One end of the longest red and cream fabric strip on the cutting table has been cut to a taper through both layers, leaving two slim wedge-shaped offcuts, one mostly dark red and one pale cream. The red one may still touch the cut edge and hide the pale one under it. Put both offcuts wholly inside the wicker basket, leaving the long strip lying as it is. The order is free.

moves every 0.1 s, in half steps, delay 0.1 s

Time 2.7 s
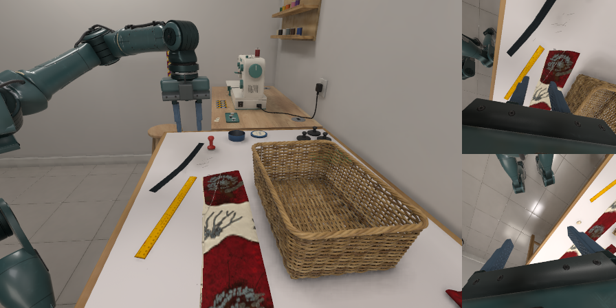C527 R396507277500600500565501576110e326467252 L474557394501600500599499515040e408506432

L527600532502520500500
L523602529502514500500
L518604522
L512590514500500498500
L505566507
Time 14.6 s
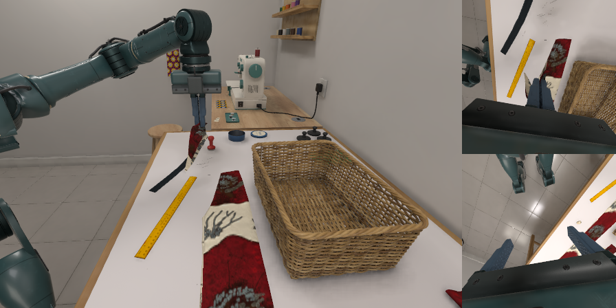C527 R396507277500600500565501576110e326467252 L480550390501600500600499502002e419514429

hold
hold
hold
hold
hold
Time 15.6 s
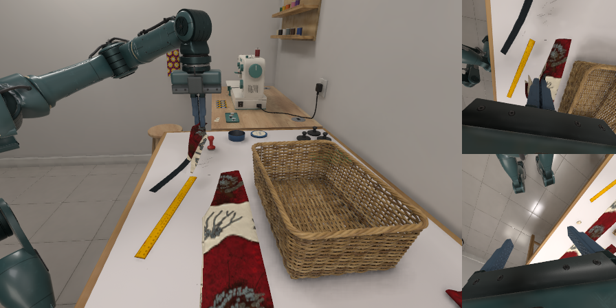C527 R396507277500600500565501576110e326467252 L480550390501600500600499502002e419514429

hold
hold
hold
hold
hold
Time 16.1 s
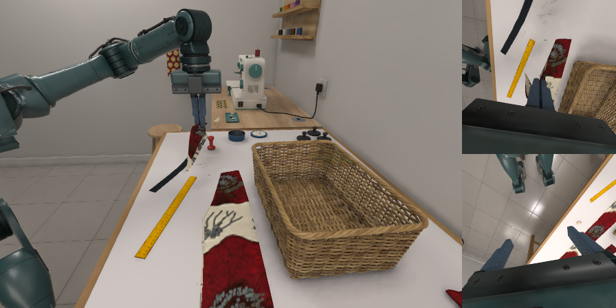C527 R396507277500600500565501576110e326467252 L480550390501600500600499502002e419514429

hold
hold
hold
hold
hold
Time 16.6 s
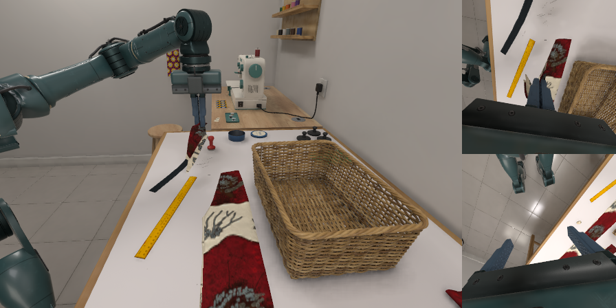C527 R396507277500600500565501576110e326467252 L480550390501600500600499502002e419514429

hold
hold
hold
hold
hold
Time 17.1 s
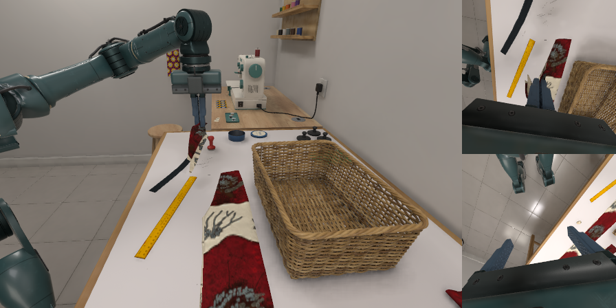C527 R396507277500600500565501576110e326467252 L480550390501600500600499502002e419514429

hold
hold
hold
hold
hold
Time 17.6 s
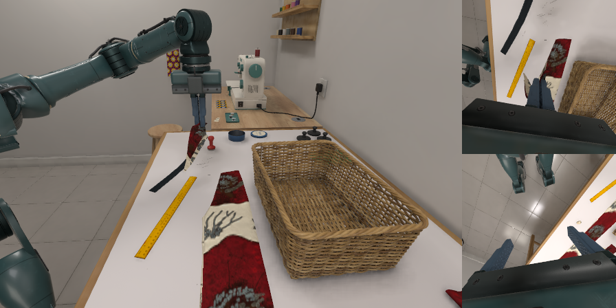C527 R396507277500600500565501576110e326467252 L480550390501600500600499502002e419514429

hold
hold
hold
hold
L508476499501500494500e499484496
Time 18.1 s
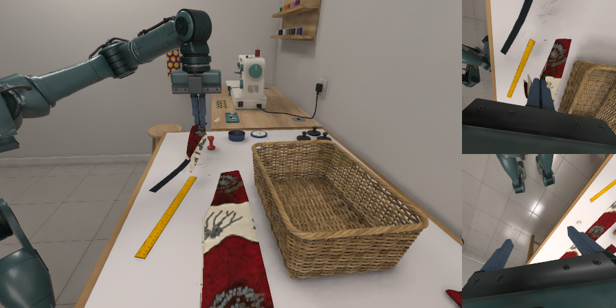C527 R396507277500600500565501576110e326467252 L480550390501600500600499502002e419514429

L517450495500500488500e494462491
L529424491501500482500e491434479
L539410488500500478500e493428471
L554408483500502476500e504436463
L568420481500502476500
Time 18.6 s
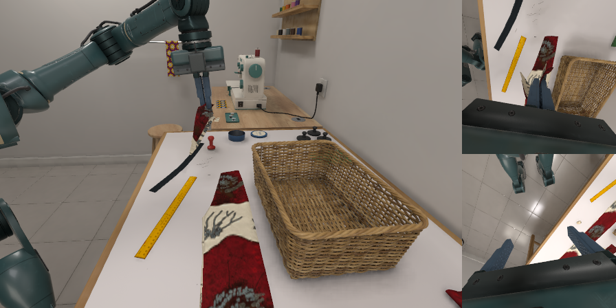C527 R396507277500600500565501576110e326467252 L486535388513599501599487502002e417503425

L585442476500500476500
L597460474500500474500
L607480473502500473500
L609494475502500473500
L609502475500500474500
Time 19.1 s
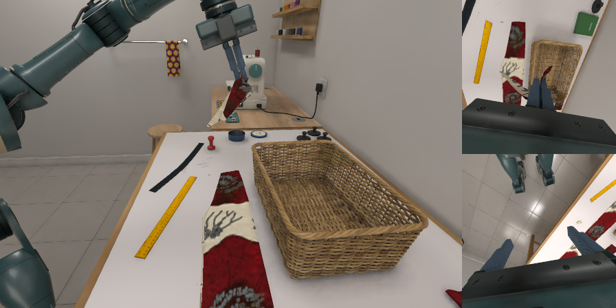C527 R396507277500600500565501576110e326467252 L509521383534594502594466501002e425492411

L607506475500500474500
L604518477500500474500
L596538481500500478500
L573566490500500490500
L546588499499500506500
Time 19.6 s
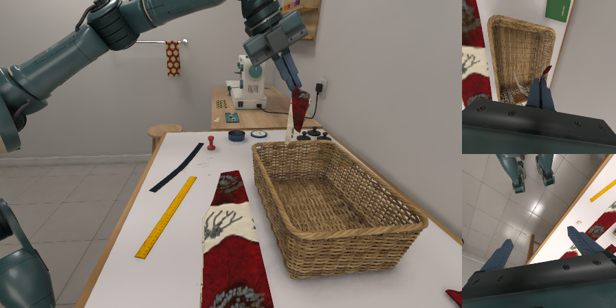C527 R396507277500600500565501576110e326467252 L536525377553585502585447500002e436494395

L523602506498498514500
L507606509501498516500
L498608511501500516500
L496608511499500516500
L498606511499500518500
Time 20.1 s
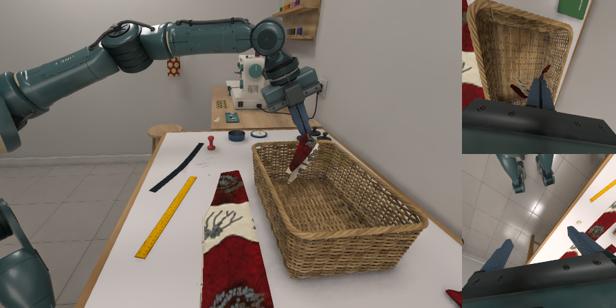C527 R396507277500600500565501576110e326467252 L542551378544590503590456501002e444505389

L498604511501500518500
L499578506500500512500
L499548504499500508500
L498520500
hold
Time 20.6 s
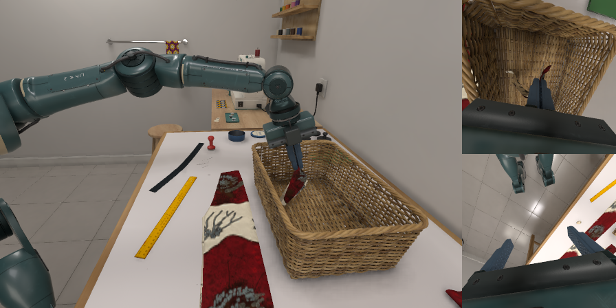C527 R396507277500600500565501576110e326467252 L541573380532595502595468501002e449517385

L500500500
L500500502
hold
hold
hold
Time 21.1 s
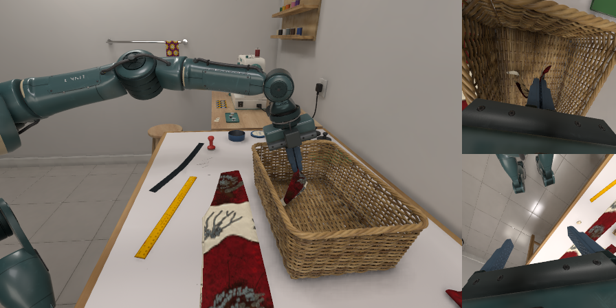C527 R396507277500600500565501576110e326467252 L541574380531595502595469501002e450518384

L500500500500500500540
L500500500500500500540
L500500500500500500540
hold
hold
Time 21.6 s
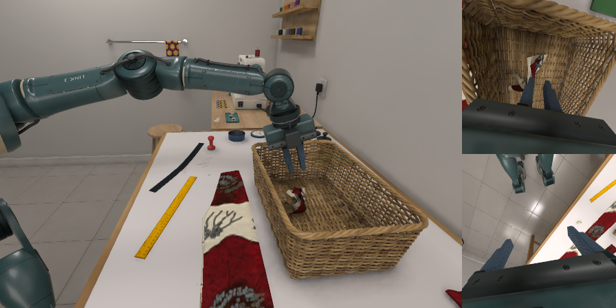C527 R396507277500600500565501576110e326467252 L541574380531595502595469501023e450518384

hold
hold
hold
L498490500500500500515
L496468501
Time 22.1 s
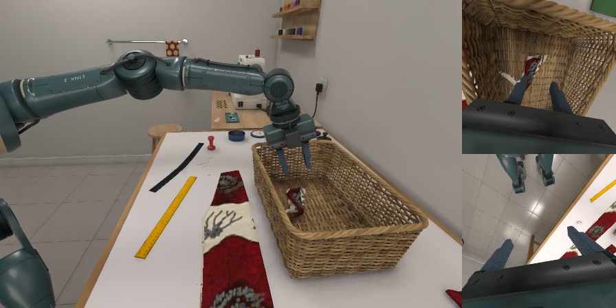C527 R396507277500600500565501576110e326467252 L541574380531595502595469501045e450518384

L492440499500500500540
L488414498500500500540
L486398498502500500540
L484392501502500500535
L478396500e483450493
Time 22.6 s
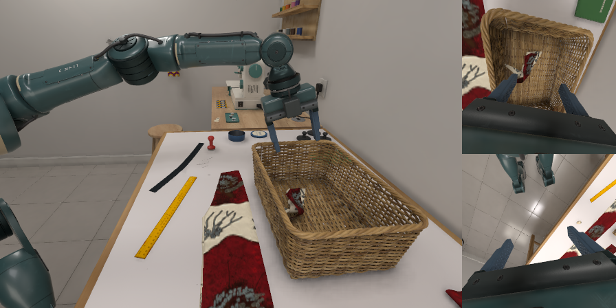C527 R396507277499600500565501576110e326467252 L539554380531595503595469501089e447510385

L463400498e472442513
L447406498
L431416499
L429432499
L441452497
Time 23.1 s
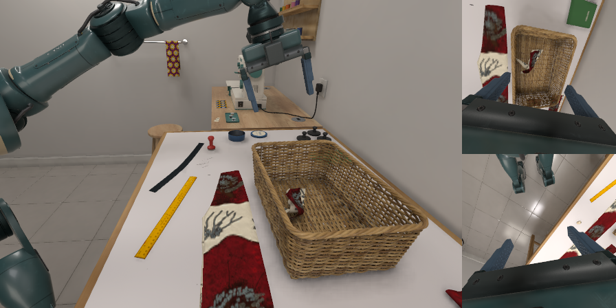C527 R396507277499600500565501576110e327467252 L526530379532595503595468501110e439496392

L459470498
L482488499
hold
hold
hold
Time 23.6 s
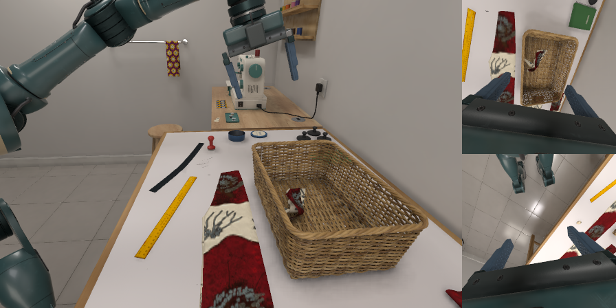C527 R396507277499600500565501576110e327467252 L519524378531595503595469501110e433491399

L500500500
hold
hold
hold
hold
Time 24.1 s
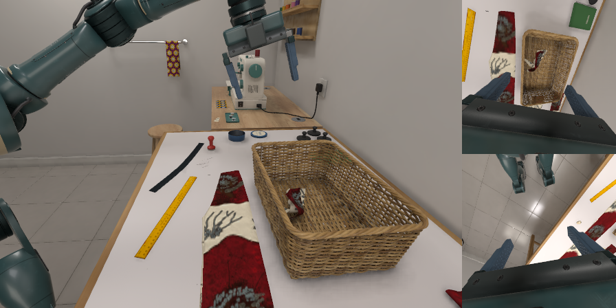C527 R396507277500600500565501576110e326467252 L519524378531595502595469501110e433492399

hold
hold
hold
hold
hold
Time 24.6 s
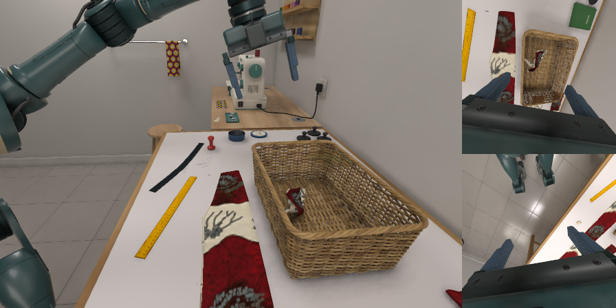C527 R396507277500600500565501576110e326467252 L519524378531595502595469501110e433492399

done
